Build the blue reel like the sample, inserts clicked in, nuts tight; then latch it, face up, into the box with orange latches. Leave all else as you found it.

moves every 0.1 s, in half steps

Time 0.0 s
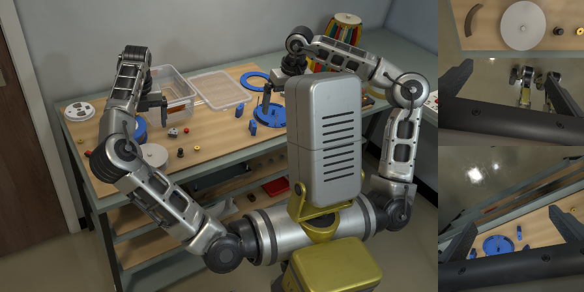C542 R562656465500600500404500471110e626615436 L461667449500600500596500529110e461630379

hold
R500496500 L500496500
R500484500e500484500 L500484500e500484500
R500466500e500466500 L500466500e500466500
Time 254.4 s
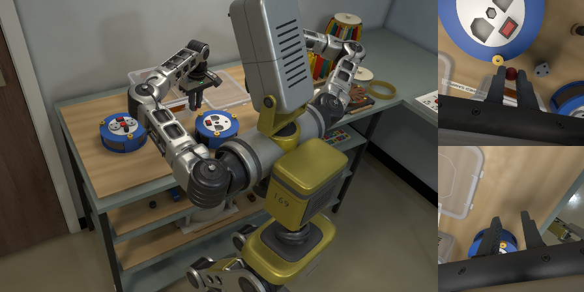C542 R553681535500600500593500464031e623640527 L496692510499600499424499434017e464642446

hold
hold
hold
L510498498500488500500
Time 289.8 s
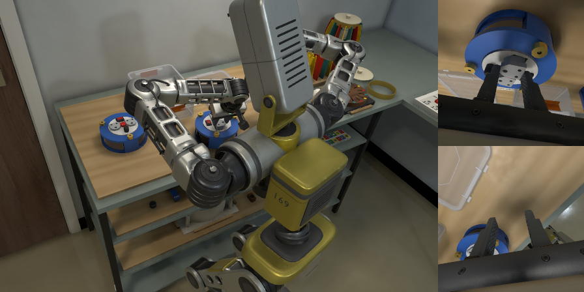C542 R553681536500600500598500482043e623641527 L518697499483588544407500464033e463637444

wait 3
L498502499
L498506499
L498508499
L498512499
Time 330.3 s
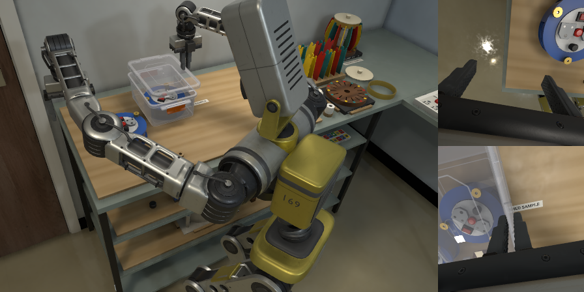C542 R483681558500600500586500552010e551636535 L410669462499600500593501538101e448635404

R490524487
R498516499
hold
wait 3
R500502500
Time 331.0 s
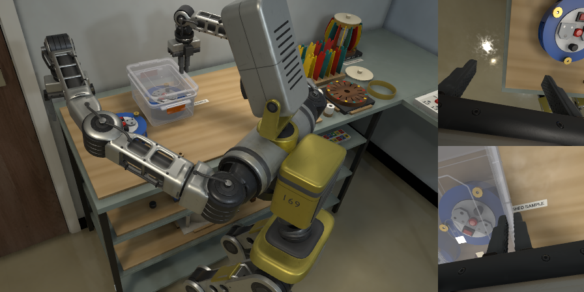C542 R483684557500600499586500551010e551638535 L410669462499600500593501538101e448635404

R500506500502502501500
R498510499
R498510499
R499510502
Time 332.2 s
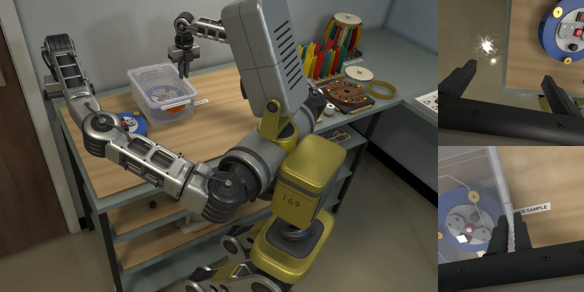C542 R483689557499600500586500550010e551640536 L410669462499600500593501538101e448635404

R498512499
R500500500
hold
hold
hold
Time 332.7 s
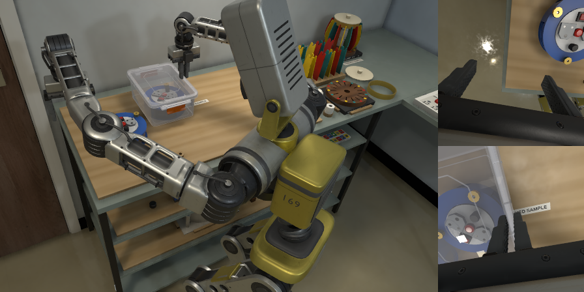C542 R483689557500600500586500550010e551640536 L410669462499600500593501538101e448635404

hold
hold
R500500500500500500514
hold
hold
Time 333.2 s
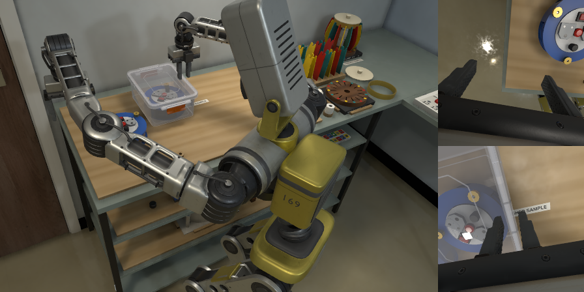C542 R483689557500600500586500551024e551640536 L410669462499600500593501538101e448635404

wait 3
R500492500
R500486500
R498480499
R498482499
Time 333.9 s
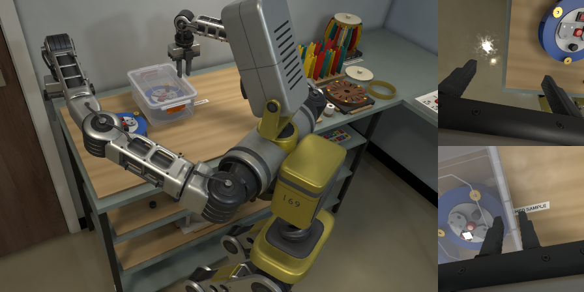C542 R483687557499600500586500551024e551639535 L410669462499600500593501538101e448635404

R500490500
hold
hold
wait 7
R489500494500500500476
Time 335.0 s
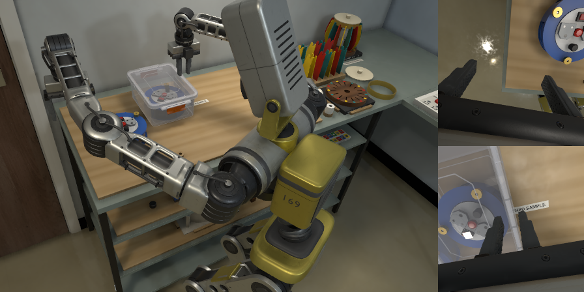C542 R483686557500600500586500550024e551639535 L410669462499600500593501538101e448635404

R473500486
R453500472
R437502463
R429502460
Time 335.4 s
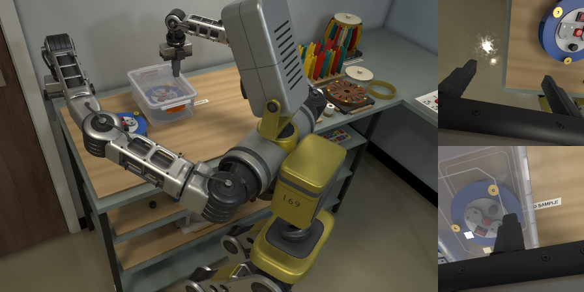C542 R474686552500600500586500550000e542639531 L410669462499600500593501538101e448635404

R434502461
R453508472
R473512486
R488510495
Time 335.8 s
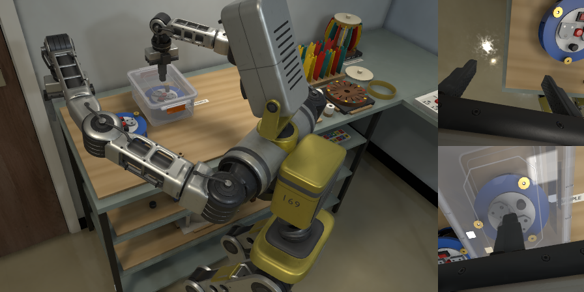C542 R463687546500600500586500550000e531640523 L410669462499600500593501538101e448635404

hold
hold
hold
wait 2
R502502501
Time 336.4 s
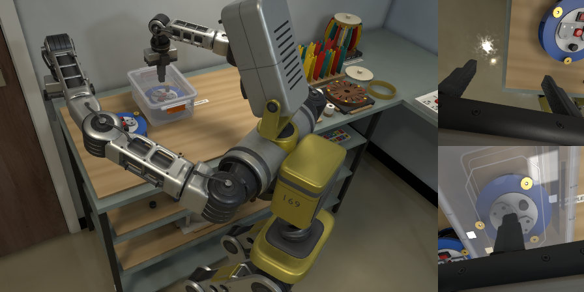C542 R463688545500600500586500551000e531640523 L410669462499600500593501538101e448635404

R502506501
R500510500
R500510500
R500508500
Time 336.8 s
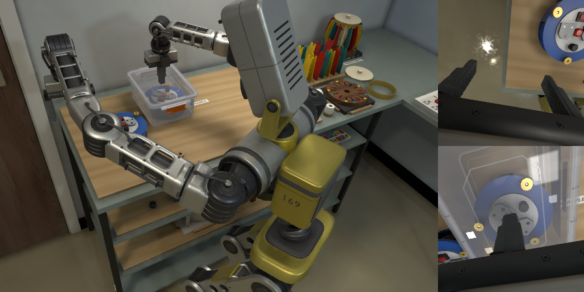C542 R463690546500600500586500551000e531641523 L410669462499600500593501538101e448635404

R500506500
R500506500
hold
hold
R500508500
R500510500
R500512500
R500514500
R500518500
hold
R500520500
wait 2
R500506500
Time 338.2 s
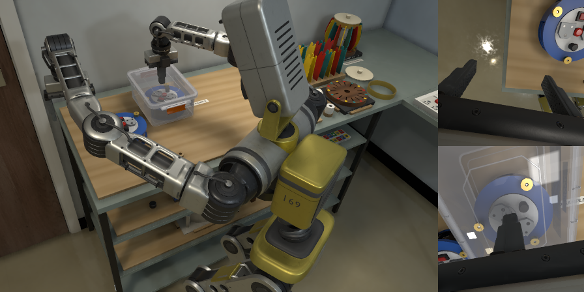C542 R463690546499600500586501550000e532641524 L410669461499600501593501538101e448635403

R500494500
R500480500
R500470500
R500480500
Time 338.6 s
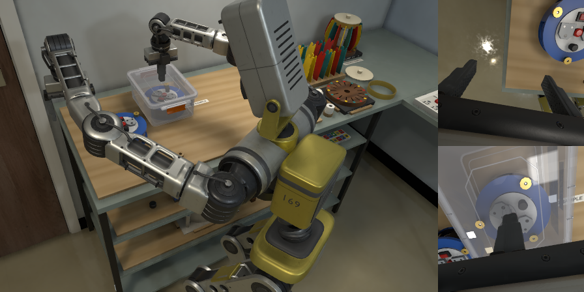C542 R463686546500600500586500550000e531640523 L410669462499600500593501538101e448635404

R500494500
hold
hold
R500486500502498501540
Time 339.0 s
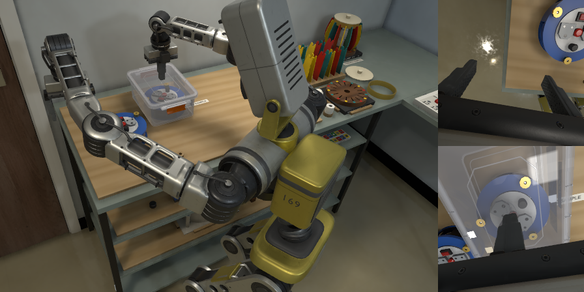C542 R463685546499600500586500551000e531639522 L410669462499600500593501538101e448635404

R501474496504494501540
R507474488512484505540
R512484479521474509534
R517488473527466512500
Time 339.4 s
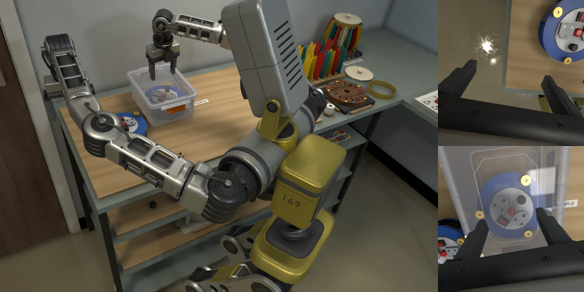C542 R465680542494599511578498562074e537636527 L410669462499600500593501538101e448635404

R521490465532458511500
R523494459538454511500
R523494457542452506500
R523492457543454504500
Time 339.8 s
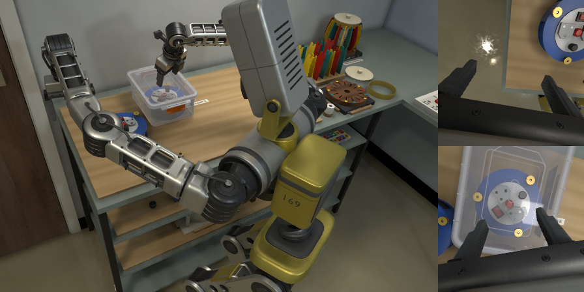C542 R470678534480592535554481582074e549632533 L410669462499600500593501538101e448635404

R523494457544456500500
R524494458547458497500
R524492458549460494500e506472492
R526490456550462492500
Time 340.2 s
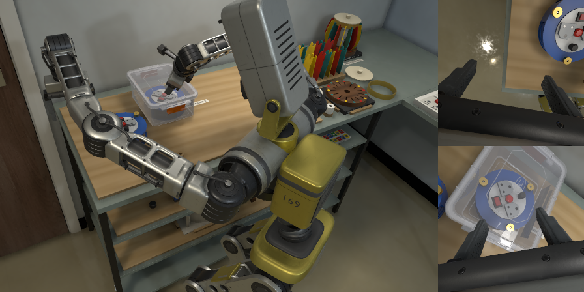C542 R475677525467576557527450582074e553627533 L410669462499600500593501538101e448635404

R526490456552464491500
R526490456551466488500
R526488456553470486500
R524490455555474483500
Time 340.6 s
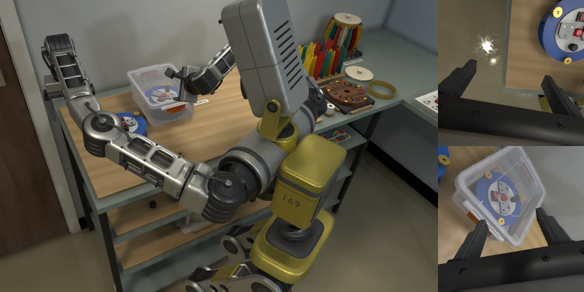C542 R480674516457553573504420560074e549622528 L410669462499600500593501538101e448635404

R524496455557478482500e442462444
R523510457554480482500e432456425
R519540464543486486500e421474417
R511566483529492490500e423510433
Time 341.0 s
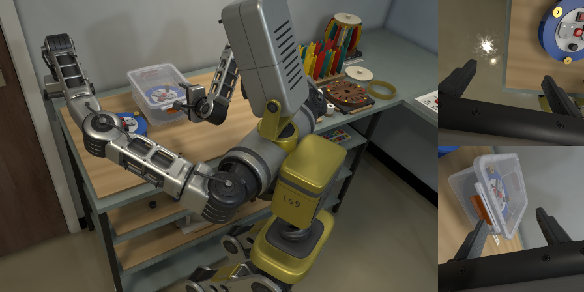C542 R485679507451530582488405528074e535615514 L410669461499600500593501538101e448635404

R493576515515496494500e446536471
R479568537e473540501
R478544539
R484522526
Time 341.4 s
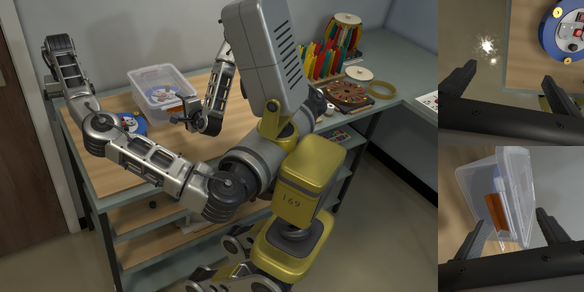C542 R481691514451527583486404523074e528621511 L410669462499600500593501538101e448635403

R493508512
hold
hold
R494504511
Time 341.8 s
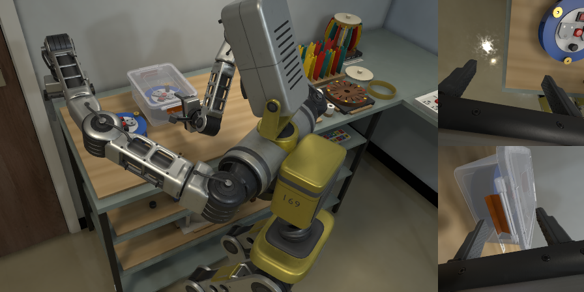C542 R481692515451528583486404524074e528622512 L410669462499600500593501538101e448635403

R488506521
R485508524
R488506521
R493500512
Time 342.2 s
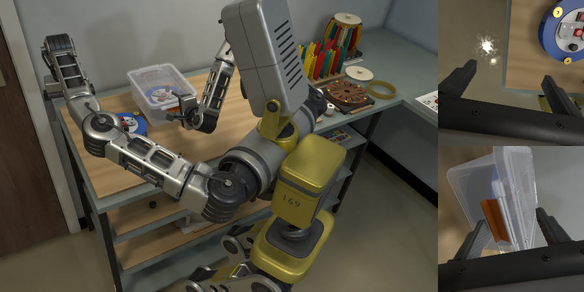C542 R478693520451528583486404524074e529623513 L410669462499600500593501538101e448635403

R497494503
R501490496
R504492495
R505490494
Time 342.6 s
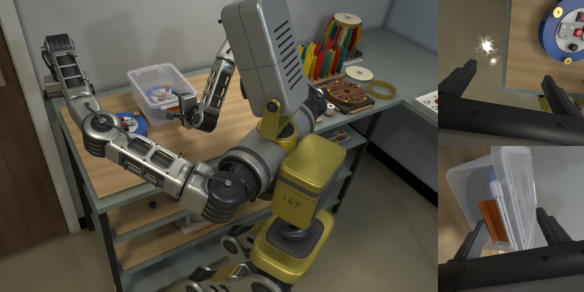C542 R478692519451528582486404524074e530622513 L410669462499600500593501538101e448635403

R504492493500502500500
R505494491495502496500
R505494491488500493500
R504492495477500487500
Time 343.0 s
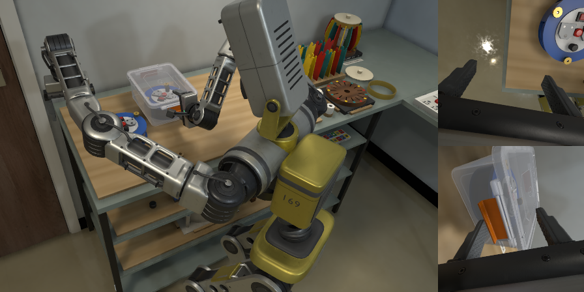C542 R479691517453536581482407531074e531620514 L410669462499600500593501538101e448635403

R500492500468500482500
R497492503464500481500
R498492506463500479500
R495492509464500478500
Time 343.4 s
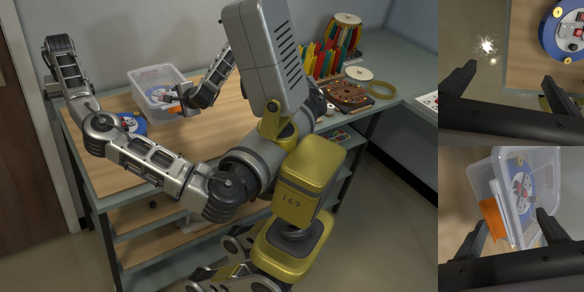C542 R479690517461563567468422554074e543615521 L410669462499600501593501538101e448635403

R494494511464500478500e546492523
R491498511463500479500
R490498512463500479500
R491500514463500479500
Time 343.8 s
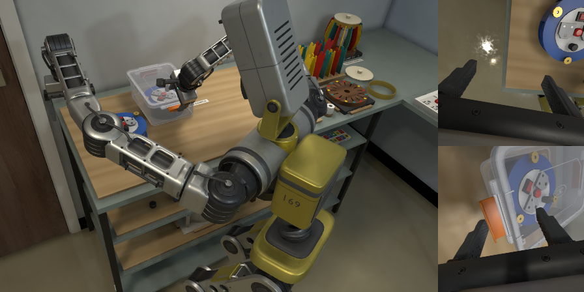C542 R478689519473584547457446573074e551616525 L410669461499600501593501538101e448635403

R492502516463500479500
R490502518463500479500
R489500520464500481500
R490500515470500483500
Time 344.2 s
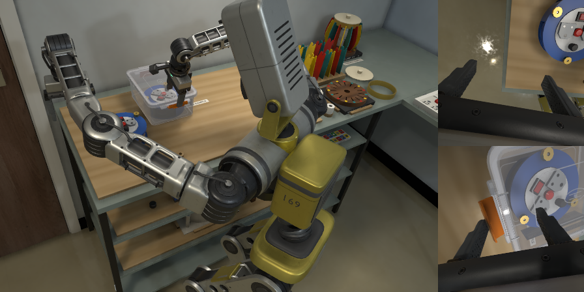C542 R477688522487597521451475584074e552621529 L410669462499600501593501538101e448635404

R491500514477500487500
R495502509488500493500
R498504506496500499500
hold
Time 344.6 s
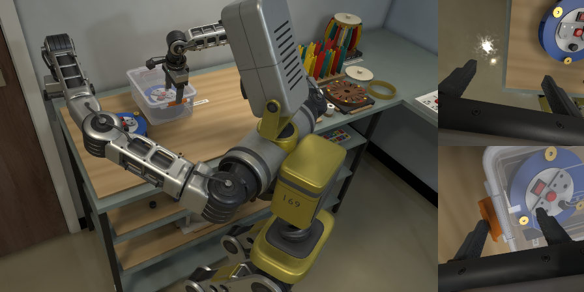C542 R476688523492599512450485585074e550623529 L410669461499600501593501538101e448635404

hold
hold
R505504491503500500500
R511506483506500502500
R510506482518500510500
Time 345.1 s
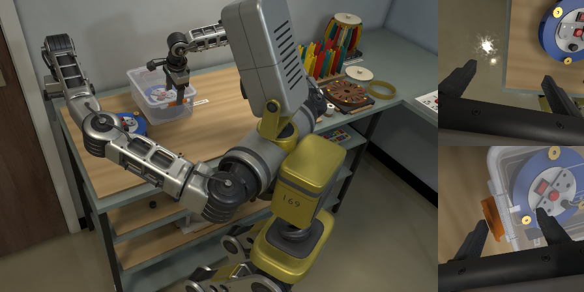C542 R477688521492599514450483585074e551623529 L410669462499600500593501538101e448635404

R507506488530500517500
R505504491535500521500e509468486
R505502491536500522500
R505500491536500522500
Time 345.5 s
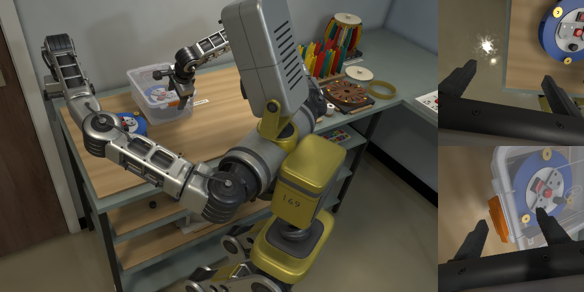C542 R478689519478590537454457578074e552617527 L410669462499600500593501538101e448635404

R506500489536500522500
R506498489536500522500
R505500491536500519500
R503500497532500518500
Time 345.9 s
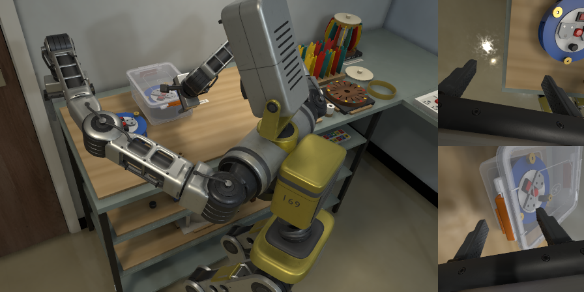C542 R480689517465572559463431562074e548613522 L410669462499600500593501538101e448635404

R497500503526500516500e472508490
R494500511e488516505
R490500515498500499500e506518515
R490500518483500489500e523512522
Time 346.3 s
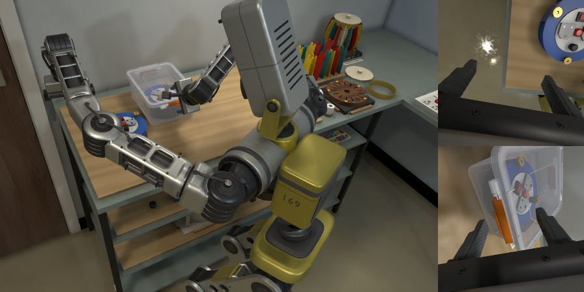C542 R478689518460563566468423555074e546615522 L410669462499600500593501538101e448635403

R493500515470500483500
R494500511464500481500
R494500511464500478500
R492502509464500478500
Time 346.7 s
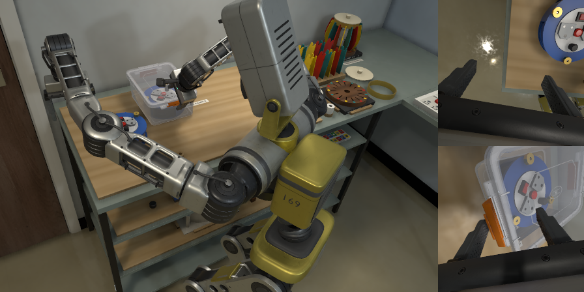C542 R477689521471582549458443571074e551617527 L410669462499600500593501538101e448635403

R492500509463500479500
R493500512463500479500
R494498513465500479500
R493496512468500482500
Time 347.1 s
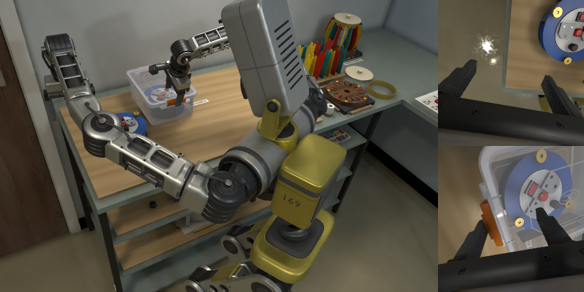C542 R475689524486596525452471583074e551622530 L410669462499600500593501538101e448635403

R492496509476498485500
R495496506488500493500
hold
hold
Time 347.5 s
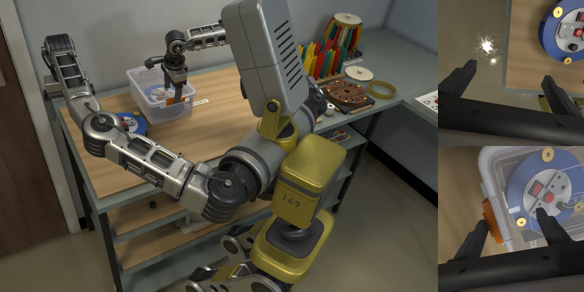C542 R475688525492599513450485585074e549625530 L410669462499600500593501538101e448635403

R500498503502500501500
R502500501500500500500
R505500494494500495500
R510502485486500491500
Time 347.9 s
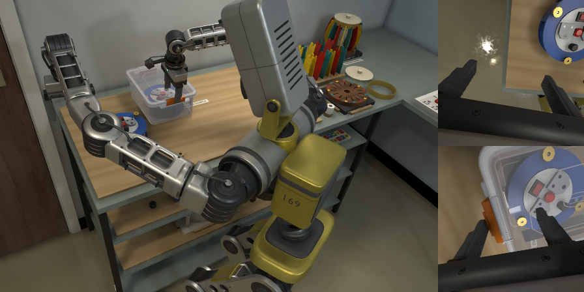C542 R475688524493599511450487586074e549625530 L410669462499600500593501538101e448635403

R513506477483500489500
R513508477485500490500
R509510486489500494500
R504510495
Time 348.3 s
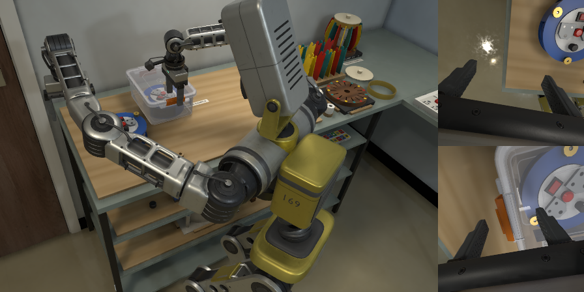C542 R477690520500600501449499586074e548627530 L410669462499600500593501538101e448635403

R500508500
hold
hold
R503508500498500499460
R503508500498500499460
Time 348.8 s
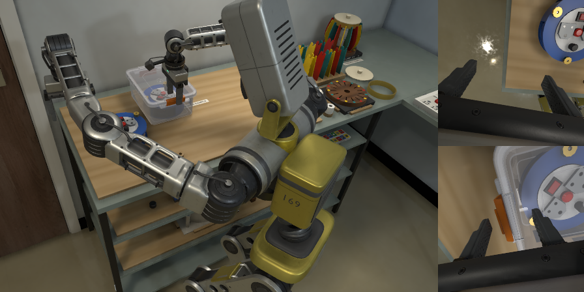C542 R477690521499600501450499586048e548627530 L410669462499600500593501538101e448635403

R503508497498500499460
R503510497498500499465
hold
hold
hold
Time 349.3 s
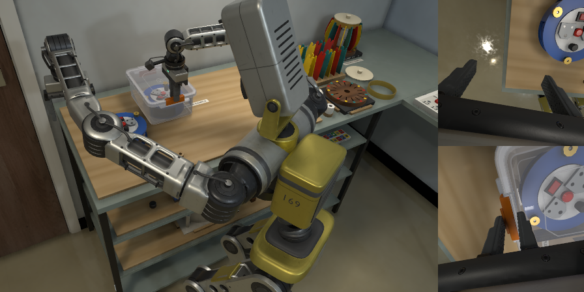C542 R477690521499600501449499586020e549627530 L410669462499600500593501538101e448635403

hold
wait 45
R509508486
R517506473
R527504455
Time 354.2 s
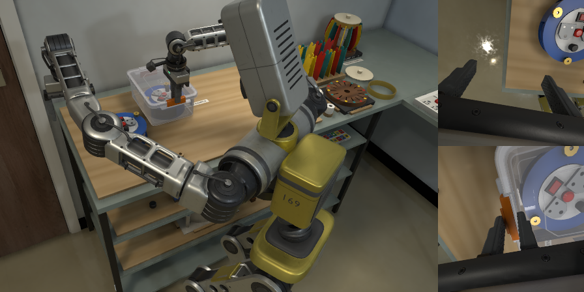C542 R479690518499600501450498586020e550626531 L410669462499600500593501538101e448635403

R532506446e511486499
R533506444
R534506443
R534506443
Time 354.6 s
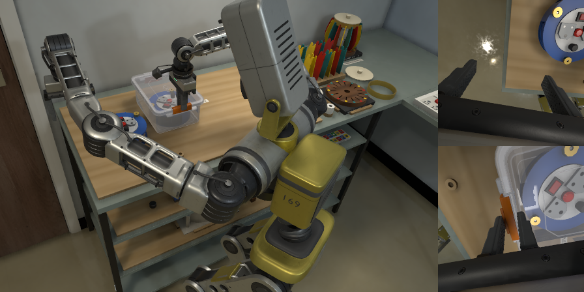C542 R485690507499600501450498586020e553623531 L410669462499600500593501538101e448635404

R533506441
R533506441
R534506443
R531506450
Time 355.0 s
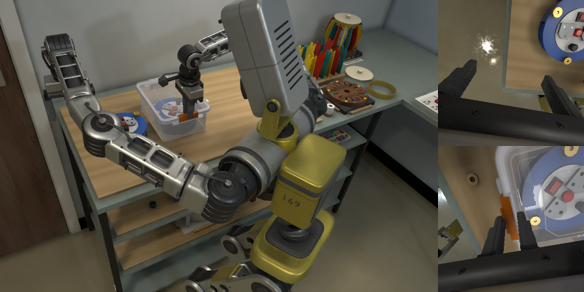C542 R491690496499600501450498586020e554621530 L410669462499600500593501538101e448635404

R523506462
R515506476
hold
hold
